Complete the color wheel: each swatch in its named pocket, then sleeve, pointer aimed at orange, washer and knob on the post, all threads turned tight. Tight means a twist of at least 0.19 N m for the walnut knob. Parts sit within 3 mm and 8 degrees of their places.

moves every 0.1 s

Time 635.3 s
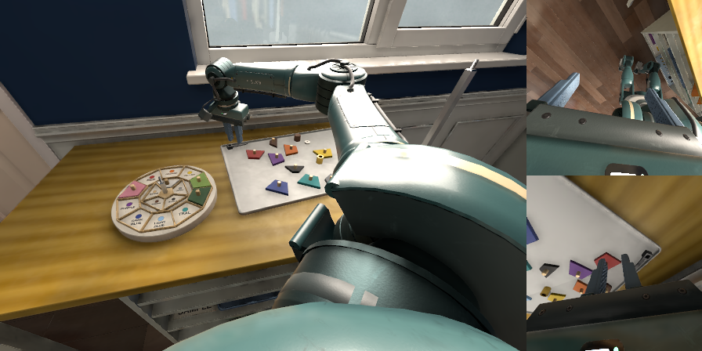C540 R477587400508598516410500544025e538531354 L403507205499600500561501579110e438479143 E448540

R543507532503515498500
R536511527502508498500
R522513517501503499500
R509512507e502501500
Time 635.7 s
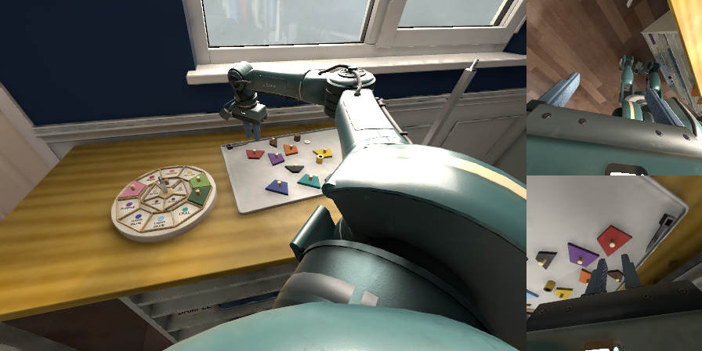C540 R492591411512598517417500556025e542533354 L403507205499600500561501579110e438479143 E448540

R502508502
hold
hold
hold
R500509499
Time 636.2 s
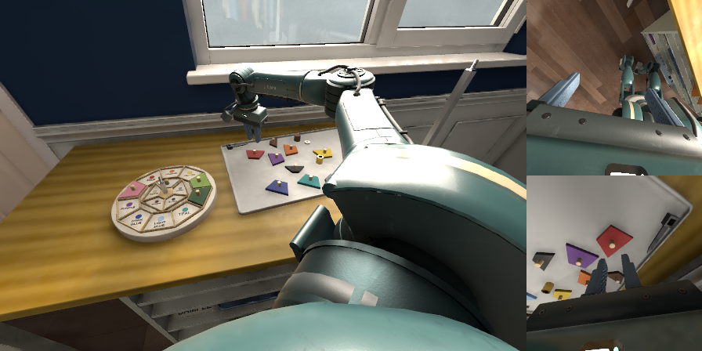C540 R493593412512598517417500556025e543533354 L403508205499600500561501579110e438479143 E448540

R499518498
R500526498
R500528499
R500523499
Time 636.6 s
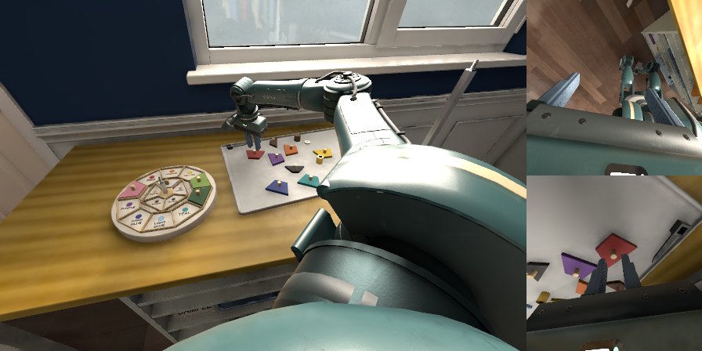C540 R493602411512598517417500556025e542536354 L403508205499600500561501579110e438480143 E448540

R500515500
hold
R500502500
hold
hold
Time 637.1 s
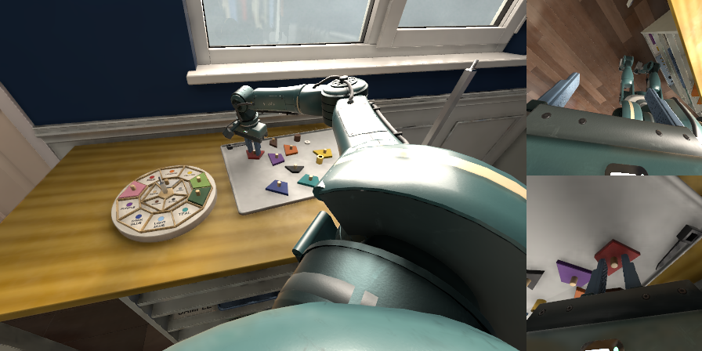C540 R493606411512598517417500556025e542538354 L403508205499600500561501579110e438480143 E448540

R500500500500500500475
hold
hold
hold
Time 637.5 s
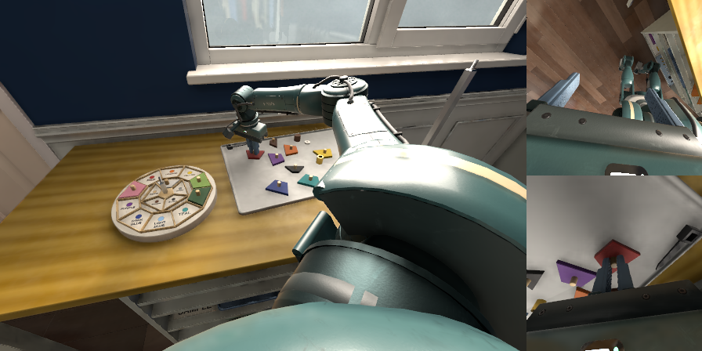C540 R493606411512598517417500556011e542538354 L403508205499600500561501579110e438480143 E448540

hold
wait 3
R500492500
R498482500500499501500
R492470496500498501500
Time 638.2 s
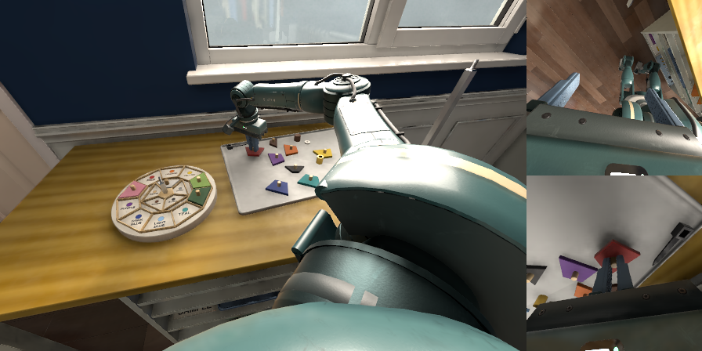C540 R492602411511598517417500556010e542537354 L403508205499600500561501579110e438479143 E448540

R483464491500496500500
R467468483500490499500
R455477477500484499500e479488501
R447487473500481500500e474490501
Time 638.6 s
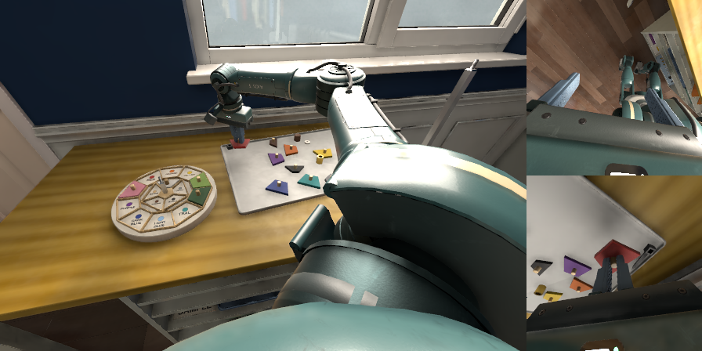C540 R478590404509598519409500541010e538532354 L403507205499600500561501579110e438479143 E448540

R446493473500480500500e471492500
R444498471500479500500
R445500472500480500500
R445501472500480501500
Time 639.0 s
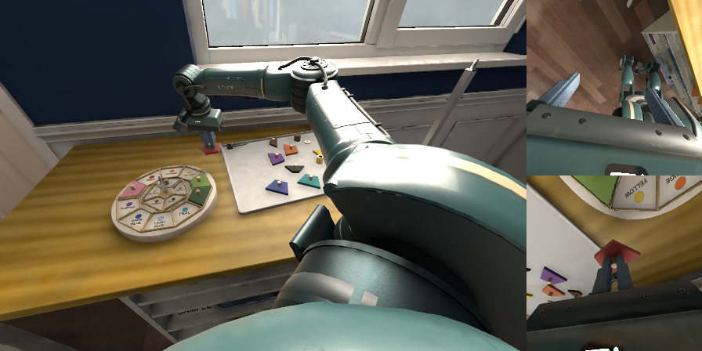C540 R457589393504598521401500517010e524530354 L403507205499600500561501579110e438479143 E448540

R445500473500480501500
R445500473500480500500
R445501472500480500500
R446502472500480500500
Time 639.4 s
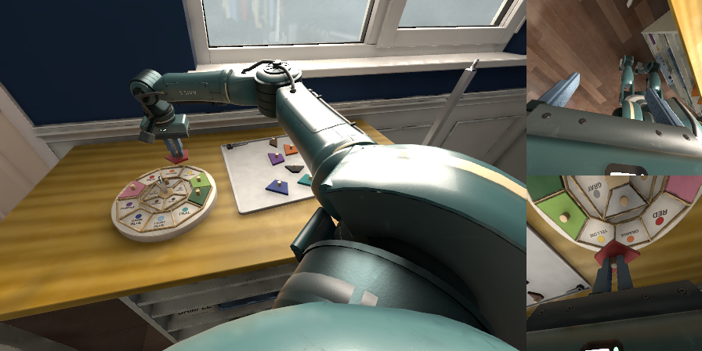C540 R434589382498598521401500487010e507530350 L403507205499600500561501579110e438479143 E448540

R448504474500482501500
R452509476500488501500
R461513481500495500500
R476515488
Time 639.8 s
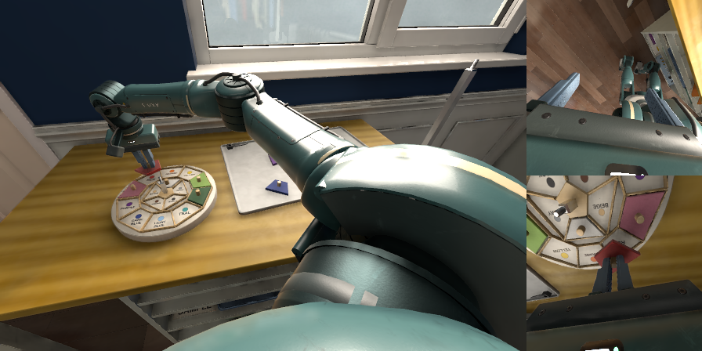C540 R413593371494598519405500469010e491533343 L403507205499600500561501579110e438479143 E448540

R491514496
R499509500
hold
hold
R500500500
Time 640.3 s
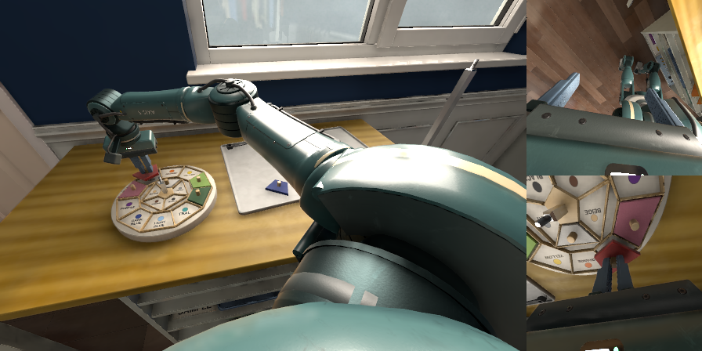C540 R412596371494598520405500470010e488535341 L403507205499600500561501579110e438479143 E448540

R500501500
R500505500500499500500
R500509500
R500511500
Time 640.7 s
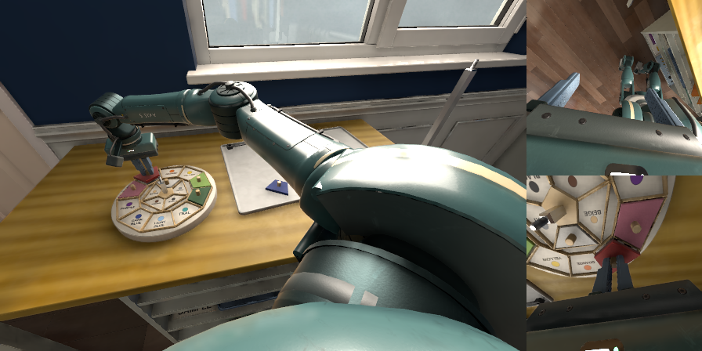C540 R412599371494598520405500469010e488536341 L403507205499600500561501579110e438479143 E448540

R500511500
R500507500
hold
R500503499
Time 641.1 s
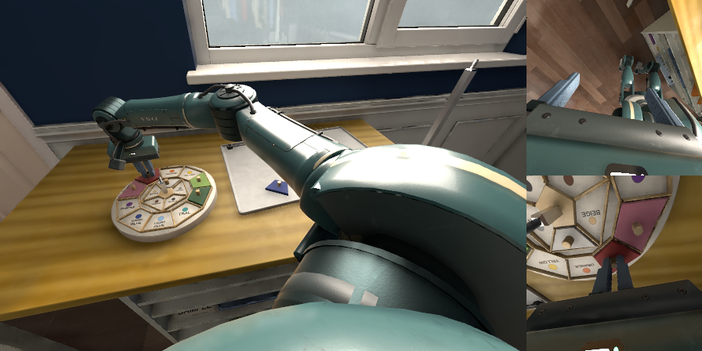C540 R412600371493598520405500469010e488538341 L403507205499600500561501579110e438479143 E448540

hold
R500500500500500500500
hold
hold
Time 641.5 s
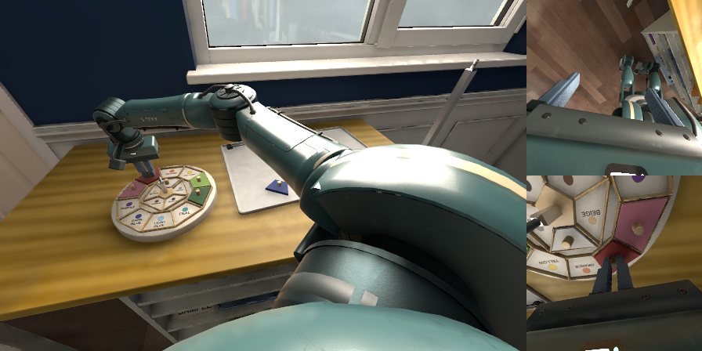C540 R412601371493598520405500469010e488538341 L403507205499600500561501579110e438479143 E448540

hold
hold
R500500500500500500515
hold
hold
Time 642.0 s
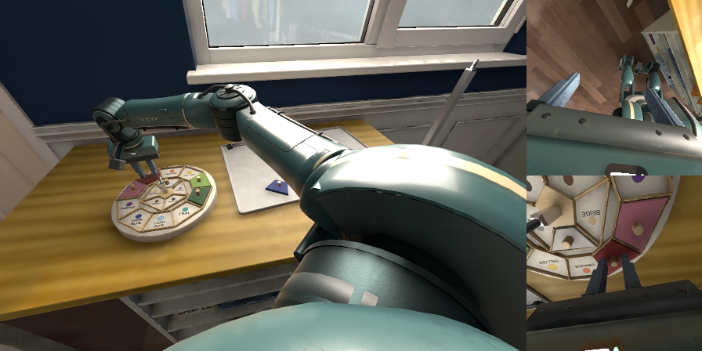C540 R412601371493598520405500469024e488538341 L403507205499600500561501579110e438479143 E448540

R500500500
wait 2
R500497500
R501490499
R506482498
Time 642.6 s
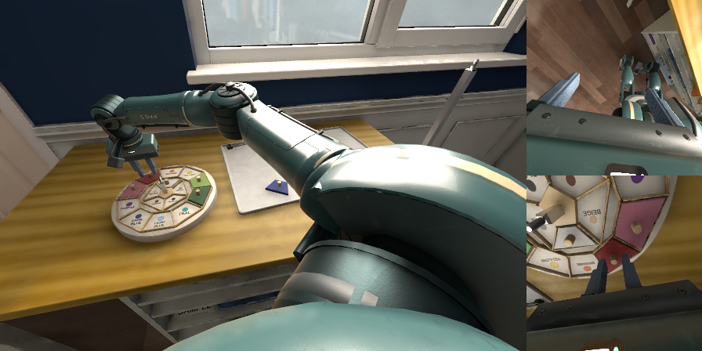C540 R412599371493598520405500469025e488537341 L403507205499600500561501579110e438479143 E448540

R520474498499501500500
R536472499498503500500
R551478499497505499500
R561487497496508498500
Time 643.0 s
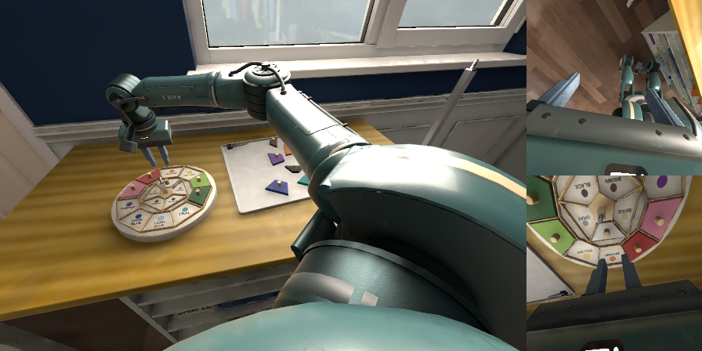C540 R425589370494598518404499472025e502530348 L403507205499600500561501579110e438479143 E448540

R567495497495509498500
R567499497495509499500
R568500497495509499500
R567500497495509499500
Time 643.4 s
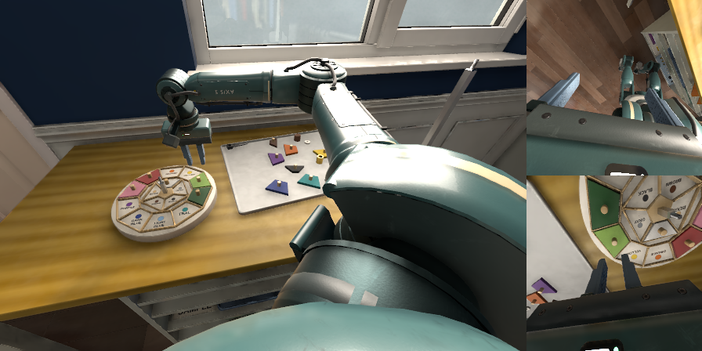C540 R456587368498599512401499486025e528530354 L403507205499600500561501579110e438479143 E448540

R567501497495510499500
R566501497495510499500
R566501497495509499500
R566501497495509499500
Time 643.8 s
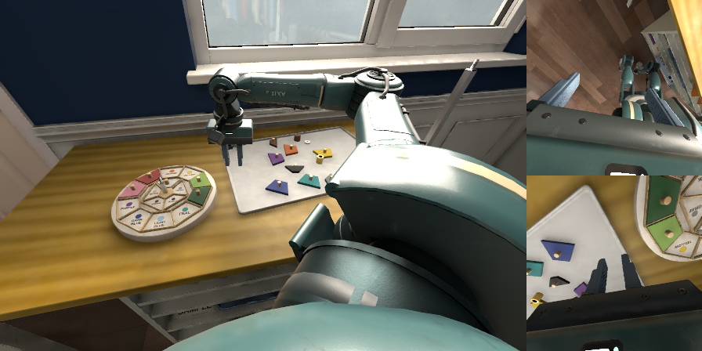C540 R483587367499600506400499500025e554534351 L403507205499600500561501579110e438479143 E448540

R567502497495509499500
R564504497496508499500
R558508498497505500500
R547511498498503500500
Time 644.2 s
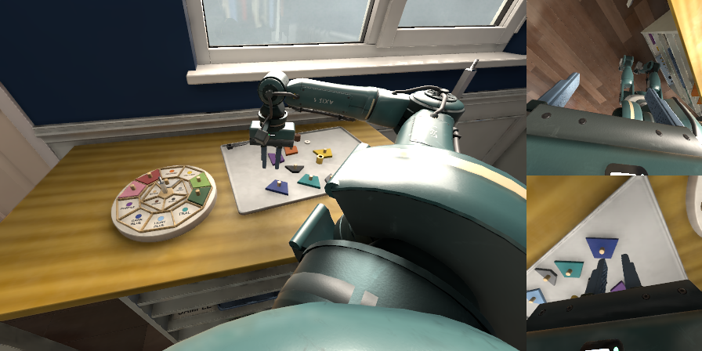C540 R508589366499600501400499509025e576539340 L403507205499600500561501579110e438479143 E448540

R528513499
R512513499
R503508500
hold
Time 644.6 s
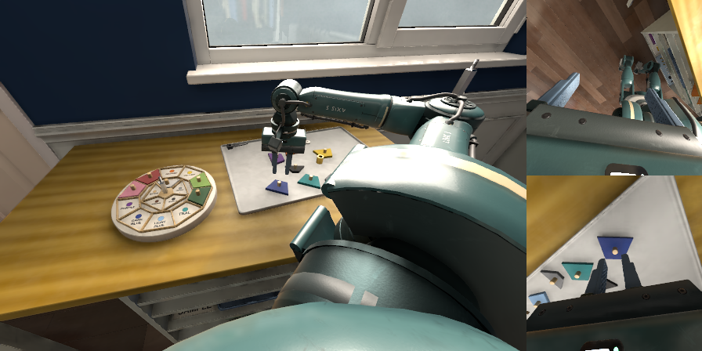C540 R514594366499600500401499510025e582541336 L403507205499600500561501579110e438479143 E448540

hold
hold
R499509501
R499518502
R499526502
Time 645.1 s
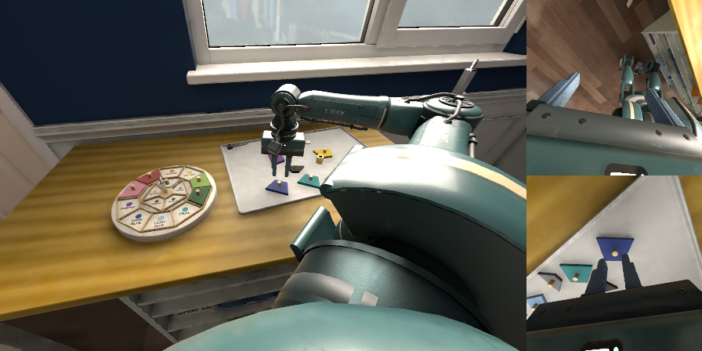C540 R513597366500600500400500510025e582541336 L403507205499600500561501579110e438479143 E448540

R499527501
R500522500
R500514500
R500507500
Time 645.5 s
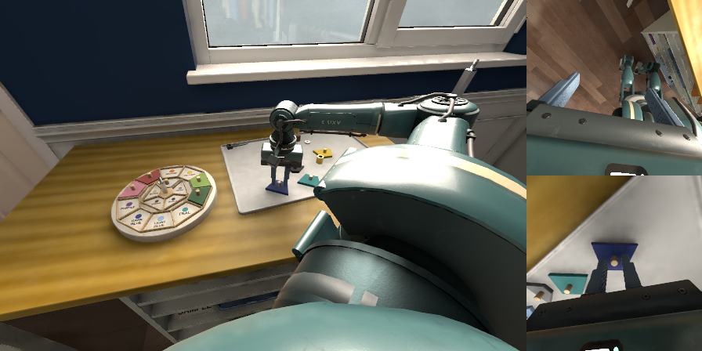C540 R513606366500600500400500510025e581541337 L403507205499600500561501579110e438479143 E448540

hold
hold
hold
R500499500500500500475
hold
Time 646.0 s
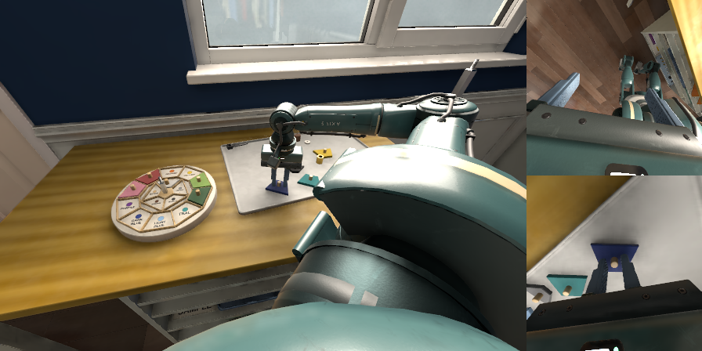C540 R513607367500600500400500510019e581541337 L403507205499600500561501579110e438479143 E448540

R500500499
hold
hold
hold
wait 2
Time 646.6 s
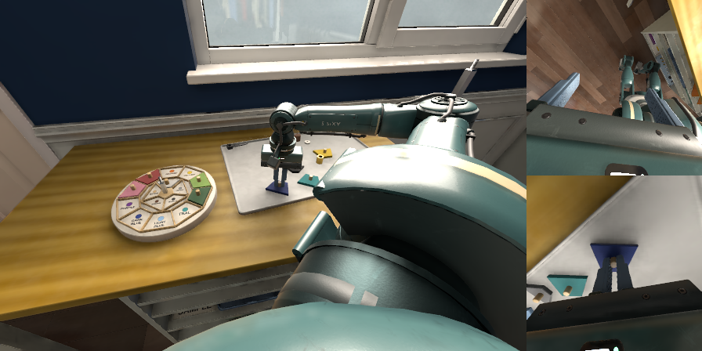C540 R513607366500600500400500510009e581541337 L403507205499600500561501579110e438479143 E448540

R500491500
R498480499
R489468496
R477463492
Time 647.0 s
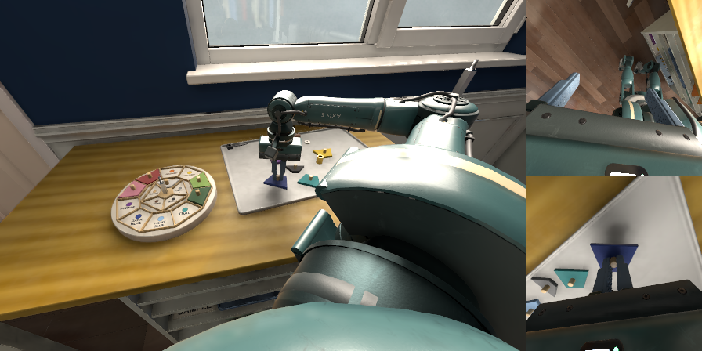C540 R512599366500600500401500510009e581541337 L403507205499600500561501579110e438479143 E448540

R459467486
R447479481500501499500e459488527 Le500500500
R440489478500502500500e449485528
R439495478500502500500e447483524
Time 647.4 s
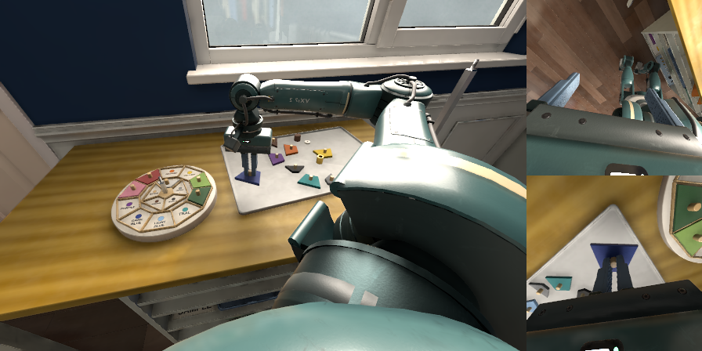C540 R488589357500600501401500512009e566536347 L403507205499600500561501579110e438479143 E448540

R438500476499502500500
R438500477
R437500477500501501500
R437500477500501501500
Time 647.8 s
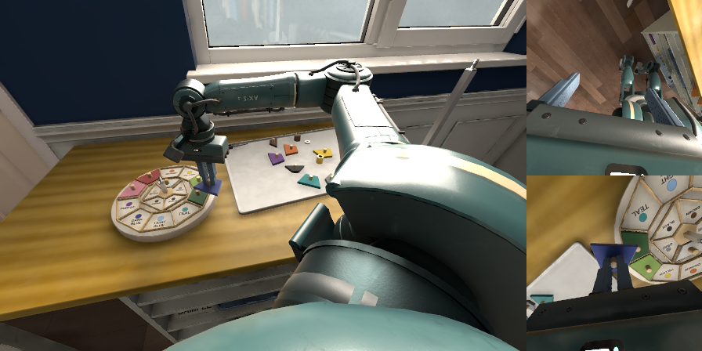C540 R463589348501600500401501514009e540531354 L403507205499600500561501579110e438479143 E448540

R438500478500502501500e438492500
R438500478e437491494
R438501478500501501500
R439503478500501501500
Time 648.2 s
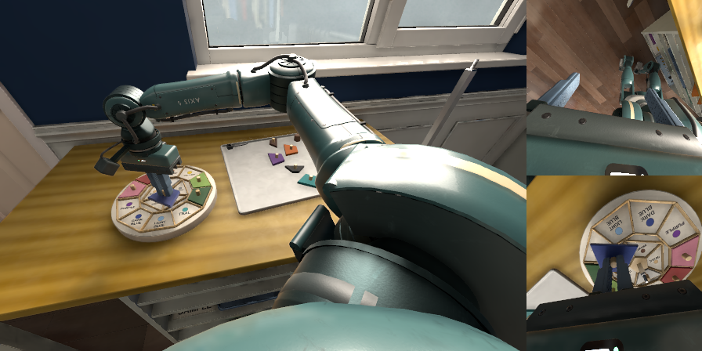C540 R437589338501600500401501516009e513528352 L403507205499600500561501579110e438479143 E448540

R445508480500501501500
R454513483
R472516490
R488516497
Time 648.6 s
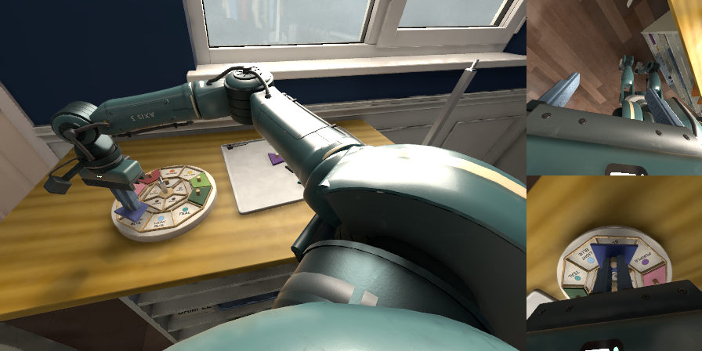C540 R421595332500600500401500517009e495531345 L403507205499600500561501579110e438479143 E448540

R497511501
hold
hold
hold
R500504501
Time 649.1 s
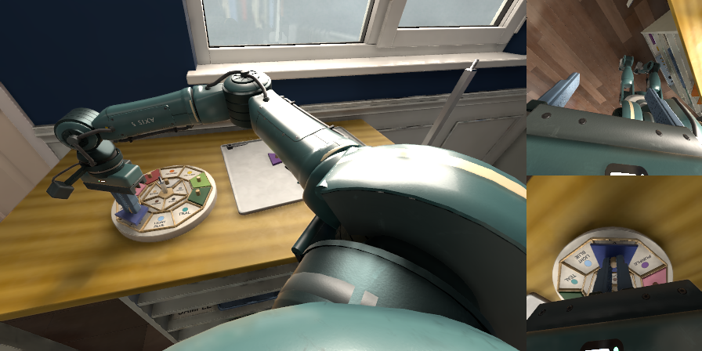C540 R420597332500600500401500516009e494532344 L403507205499600500561501579110e438479143 E448540

R499509501500501500500
R499513500
R500512500
R500508500
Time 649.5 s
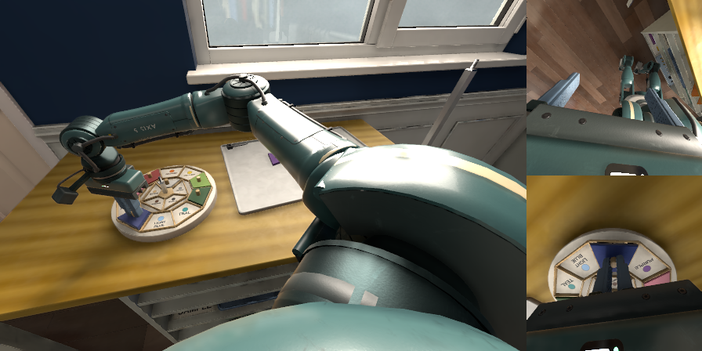C540 R420601332500600500402500517009e493535344 L403507205499600500561501579110e438479143 E448540

hold
R500500500
hold
hold
R500501500
R500502500
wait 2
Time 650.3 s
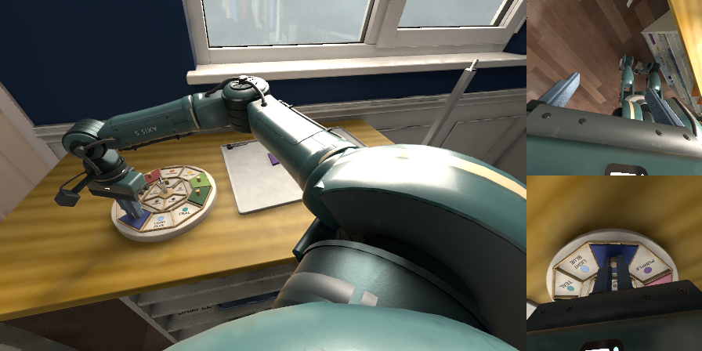C540 R420602332500600500402500517009e493535344 L403507205499600500561501579110e438479143 E448540

R500502500500500500515
hold
hold
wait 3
R500498500
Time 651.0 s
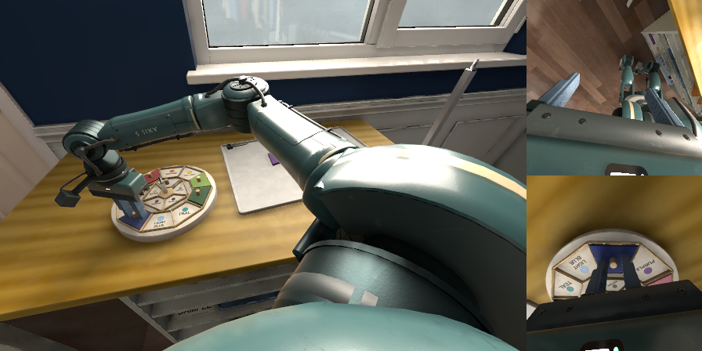C540 R420602332500600500402500517024e493535344 L403507205499600500561501579110e438479143 E448540

R500490500
R502480502
R513471510500501500500
R526468520500502500500
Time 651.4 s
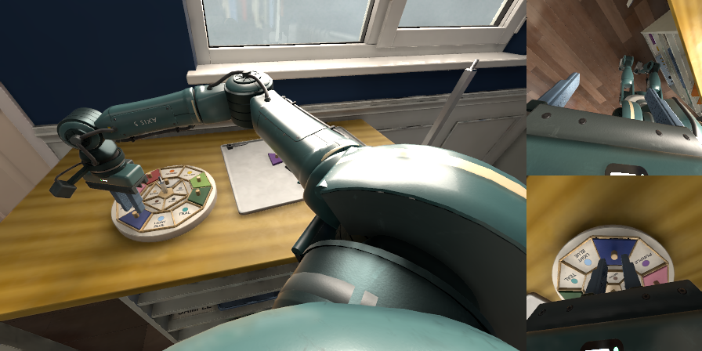C540 R422595334500600500402500518024e496532345 L403507205499600500561501579110e438479143 E448540

R540474531500504500500
R549485538500506499500e551492517
R553493541500508499500e553495514
R553497541500508500500
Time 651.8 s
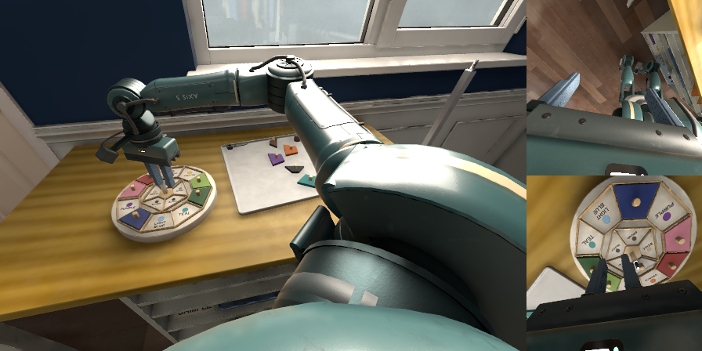C540 R440588348500600500403500526024e515528352 L403508205499600500561501579110e438480143 E448540

R553500541500508500500
R553500542500508499500
R553501541500508499500
R553500541500508500500
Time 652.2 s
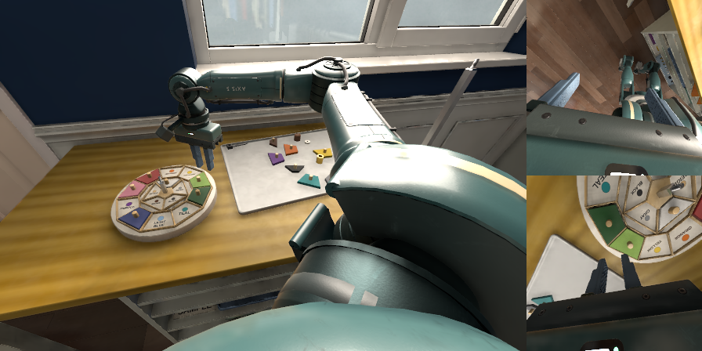C540 R462587366500600500407500537024e537530354 L403507205499600500561501579110e438479143 E448540

R553500541500507500500
R553500542500508500500e538504493
R553500541500508499500e533503492
R552500541500508499500e528505492
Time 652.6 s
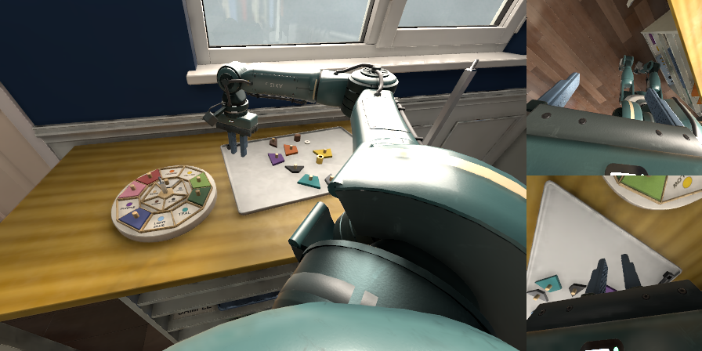C540 R482587381499600500411499546024e553533351 L403507205499600500561501579110e438479143 E448540

R553501542500507499500e524506492
R552503541500507500500e518505494
R548506537500505500500e514505495
R542509532501503500500e510504496
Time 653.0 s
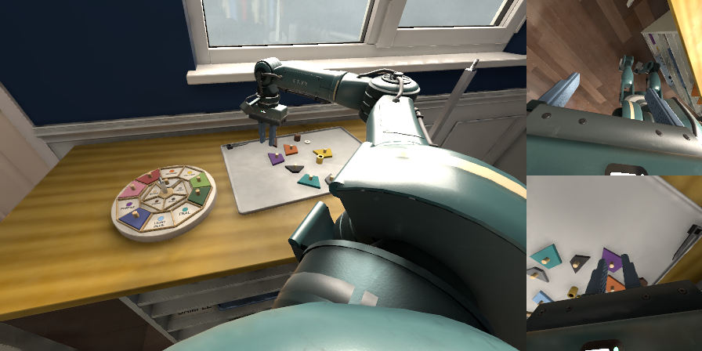C540 R504588398500600499416500555024e561535349 L403507205499600500561501579110e438479143 E448540

R526513521
R512514510
R503510503
hold
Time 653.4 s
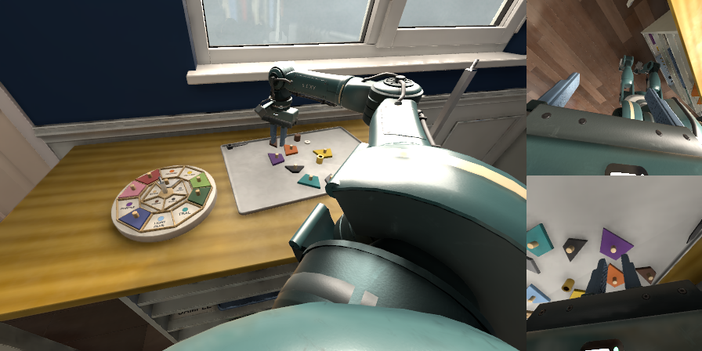C540 R513593405500600500417500556024e562536348 L403507205499600500561501579110e438479143 E448540

hold
hold
hold
R499509499
R499518498
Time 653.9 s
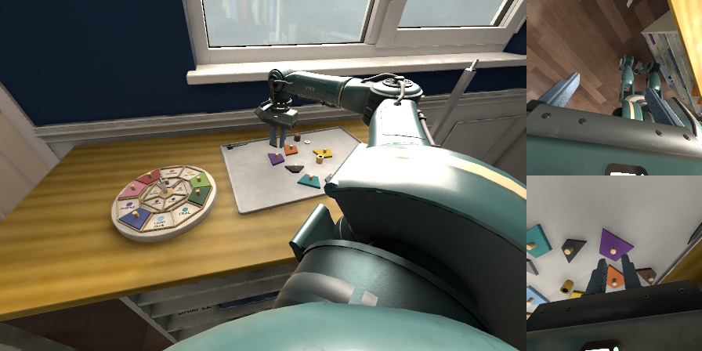C540 R513596405500600500417500556024e562537348 L403507205499600500561501579110e438479143 E448540

R500526498
R500527499
R500523499
R500515500
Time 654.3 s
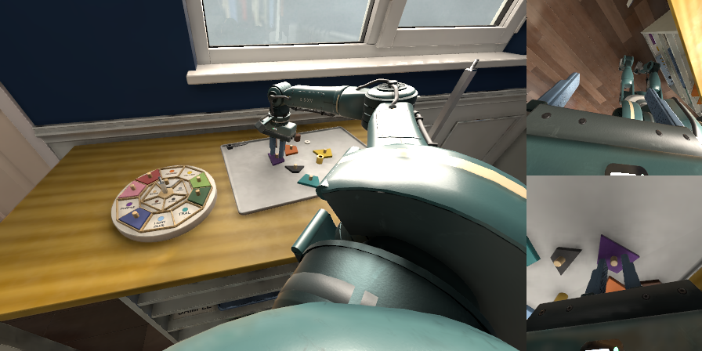C540 R513605404500600500417500556024e562538348 L403507205499600500561501579110e438479143 E448540

R500507500
hold
hold
hold
R500500500500500500476
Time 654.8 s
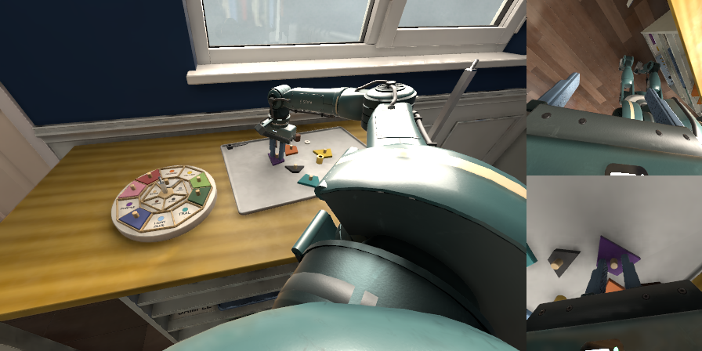C540 R513607404500600500417500556024e562539349 L403507205499600500561501579110e438479143 E448540

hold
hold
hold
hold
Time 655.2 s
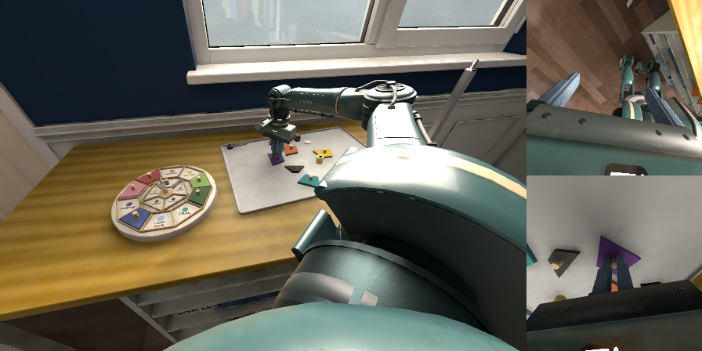C540 R513607404500600500417500556010e562539349 L403507205499600500561501579110e438479143 E448540

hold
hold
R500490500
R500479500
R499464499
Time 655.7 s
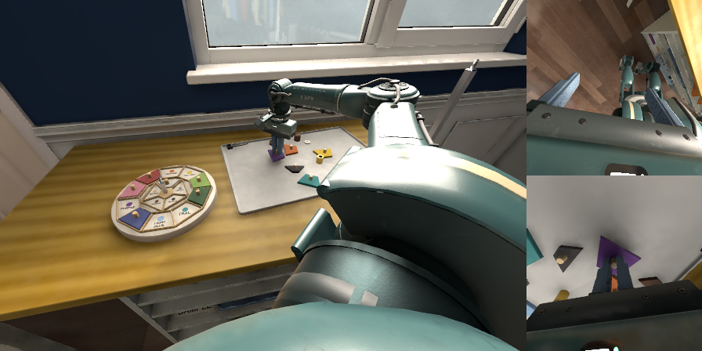C540 R513603404500600500417500556010e562538348 L403507205499600500561501579110e438479143 E448540

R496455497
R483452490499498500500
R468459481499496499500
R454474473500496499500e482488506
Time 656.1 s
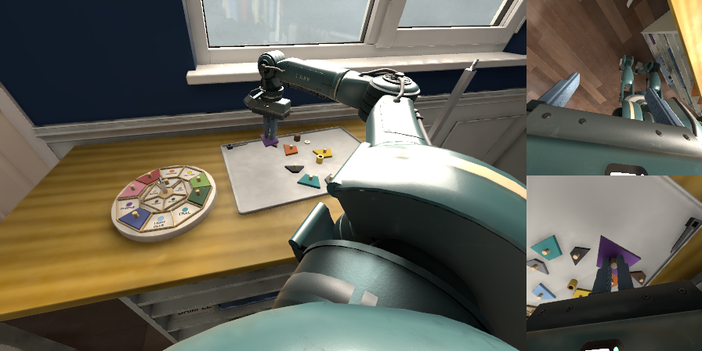C540 R506585400500600500415500553011e560535349 L403507205499600500561501579110e438479143 E448540

R448489470500496500500
R445498468500496500500
R444500466499495500500
R445501467500495500500
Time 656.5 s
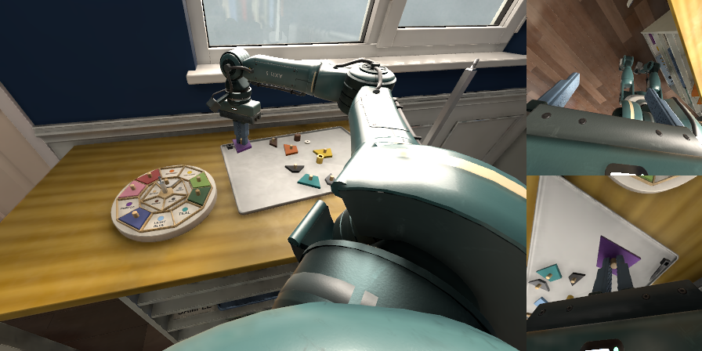C540 R484582387501600500412501548010e550531352 L403507205499600500561501579110e438479143 E448540

R444500466500495501500
R445500467500496501500e461491504
R445500467499496501500
R445500468500496500500
